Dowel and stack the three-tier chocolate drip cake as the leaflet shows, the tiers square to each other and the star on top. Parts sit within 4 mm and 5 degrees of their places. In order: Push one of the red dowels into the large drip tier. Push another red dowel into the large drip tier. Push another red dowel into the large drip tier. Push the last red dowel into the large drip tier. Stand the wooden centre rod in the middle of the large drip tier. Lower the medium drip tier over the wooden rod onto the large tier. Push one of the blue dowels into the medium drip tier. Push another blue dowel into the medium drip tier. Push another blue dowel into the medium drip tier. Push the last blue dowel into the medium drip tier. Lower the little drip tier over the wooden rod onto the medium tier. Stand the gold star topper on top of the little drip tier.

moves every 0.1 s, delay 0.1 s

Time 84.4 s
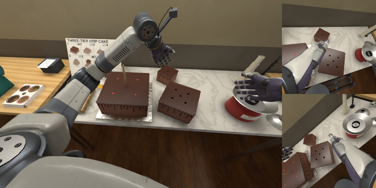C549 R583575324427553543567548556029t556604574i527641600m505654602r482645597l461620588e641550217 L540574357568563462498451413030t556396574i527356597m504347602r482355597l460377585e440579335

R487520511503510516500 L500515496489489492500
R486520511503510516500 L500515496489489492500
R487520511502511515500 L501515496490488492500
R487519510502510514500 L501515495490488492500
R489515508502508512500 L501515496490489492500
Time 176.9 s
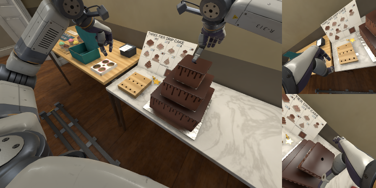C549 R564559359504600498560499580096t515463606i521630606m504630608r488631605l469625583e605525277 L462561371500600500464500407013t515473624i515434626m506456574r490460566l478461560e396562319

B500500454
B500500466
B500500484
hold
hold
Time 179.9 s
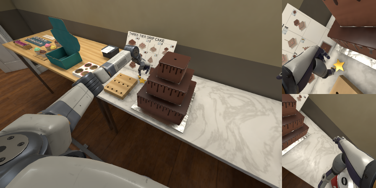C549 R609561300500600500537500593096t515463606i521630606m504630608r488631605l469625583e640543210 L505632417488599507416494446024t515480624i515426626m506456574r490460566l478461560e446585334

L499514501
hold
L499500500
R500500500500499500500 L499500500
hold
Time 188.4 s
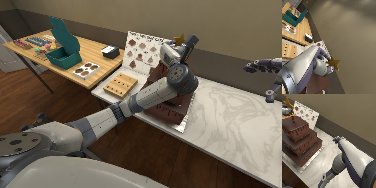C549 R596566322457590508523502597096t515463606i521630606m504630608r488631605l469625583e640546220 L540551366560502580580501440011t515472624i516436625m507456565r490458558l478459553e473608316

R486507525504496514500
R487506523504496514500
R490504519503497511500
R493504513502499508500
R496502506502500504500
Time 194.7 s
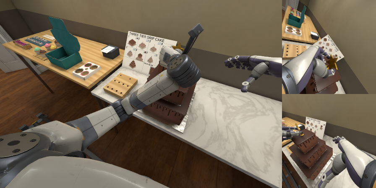C549 R589568334437577511517500599096t515463606i521630606m504630608r488631605l469625583e640550227 L541559366559533574579500438022t515479624i515428626m506457574r490460566l479461560e478605317

Lt500495500i500506500
Lt500496500i500506500
Lt500498499i500504499l500500499
Lt501493498i501508497m500500498r500500498l500500498
L500500500500499500500t501490497i501510497m500500497r500500497l500500497
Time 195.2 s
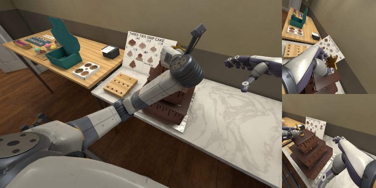C549 R589568334437577511517500599096t515463606i521630606m504630608r488631605l469625583e640550227 L541559366557533575580500439016t515476624i515433625m506457574r490460565l479461559e478605317

L501500500500496500500i501509498m500500497r500500497
L501500499500494500500t500489498m500500497r500500497l501499497
L502501499500493500500t500490498i501510498m500500497r500500497e506492503
L501501499500493500500m500500497r500500497l501499498
R500500500 L500500500500494500500m500500497r500500497l500500498e503491506
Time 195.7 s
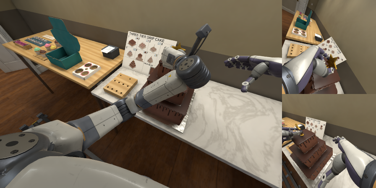C549 R589568334437577511517500599096t515463606i521630606m504630608r488631605l469625583e640550227 L541560366549532581585500448015t515475624i515432625m506457569r490460561l479460555e481602317

L501500500500496501500
Lm500500497r500499497l500500498e500494504
L500500500500499500500
hold
Lm500499498r500499499l500499499
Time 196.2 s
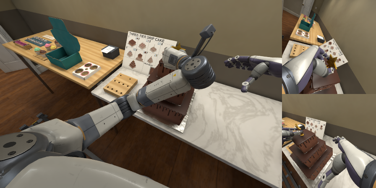C549 R589568334437577511517500599096t515463606i521630606m504630608r488631605l469625583e640550227 L541559366546532583588500452015t515475624i515432625m506457565r490459557l479460552e481600319

Lt500493499i501508498
Lt500498500i500503500m500500501
Lt500501500i500499500r500501500l500501501
Lt500503500i500497500m500501501
Lt500505500i500495500
Lt500511500i500488500m500500504r500501502l500500502
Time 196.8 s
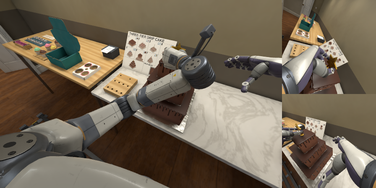C549 R589568334437577511517500599096t515463606i521630606m504630608r488631605l469625583e640550227 L541560366546533583588500452021t515478624i515429626m506457565r490459557l478460552e481600319

Lt500507500i500491500m500500506r500500506l501501505
Lm500500506r500500505
Lm500500505r500501503l500500503
Lr500500502l500500502
L499500498r500500502
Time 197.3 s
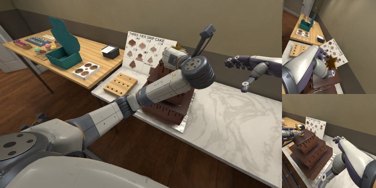C549 R589568334437577511517500599096t515463606i521630606m504630608r488631605l469625583e640550227 L541560366546533583588500452032t515486624i515420626m506457573r490460563l478461558e481600319

L495497492500502500500i500501500m500500501r500500502l500500502
L490494485501505499500r500500502e497510494
L483491479501507499500e497517489
L477489476501508500500l501500500e496518487
L467489480500509500500e487515493
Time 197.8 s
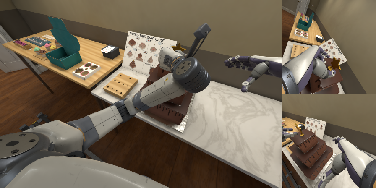C549 R589568334437577511517500599096t515463606i521630606m504630608r488631605l469625583e640550227 L534556357554531578582500443032t515486624i515421626m506457574r490460565l478461559e479606315

L460492489499510501500e477513498
L455496502498511502500e468511502
L453499511497510503500e462510503
L452501514497510503500e460509501
L453501514497510503500e460508500
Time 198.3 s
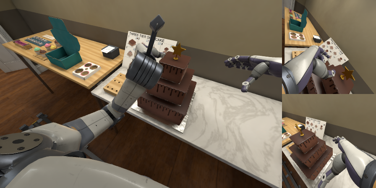C549 R589568334437577511517500599096t515463606i521630606m504630608r488631605l469625583e640550227 L511554357567536565570500428032t515486624i515421626m506457574r491460565l479461559e462612315

L455501513497509503500e462506499
L458500513498508503500
L467500510498507502500
L476500507499505501500
L488500504500502501500
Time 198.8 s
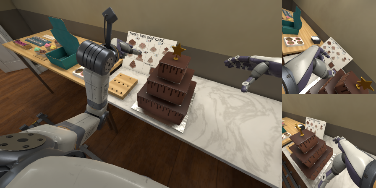C549 R589568334437577511517500599096t515463606i521630606m504630608r488631605l469625583e640550227 L491554362574542553558500419032t515486624i515421626m506457574r491460565l479461559e447614314

hold
hold
L501500500499500500500
hold
hold
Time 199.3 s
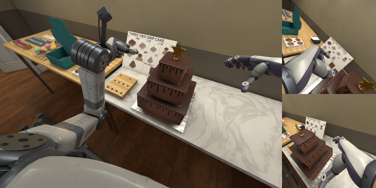C549 R589568334437577511517500599096t515463606i521630606m504630608r488631605l469625583e640550227 L490554363574543552558500419032t515486624i515421626m506457574r491460565l479461559e446614314

hold
hold
hold
hold
hold
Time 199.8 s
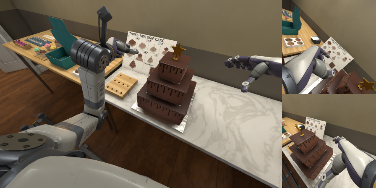C549 R589568334437577511517500599096t515463606i521630606m504630608r488631605l469625583e640550227 L490554363574542552558500419032t515486624i515421626m506457574r491460565l479461559e446614314

hold
hold
hold
hold
hold
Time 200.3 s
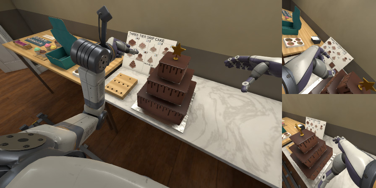C549 R589568334437577511517500599096t515463606i521630606m504630608r488631605l469625583e640550227 L490554363574542552558500419032t515486624i515421626m506457574r491460565l479461559e446614314

done
